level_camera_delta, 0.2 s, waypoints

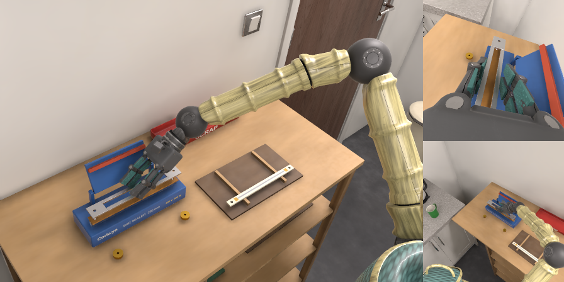R -123 925 797, -62 61 -49, -63 -1 78, 37. Base. Camera 1054, 6 68 73, 100 -9 0

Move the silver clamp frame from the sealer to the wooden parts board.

R523482516500500500489 B500500500
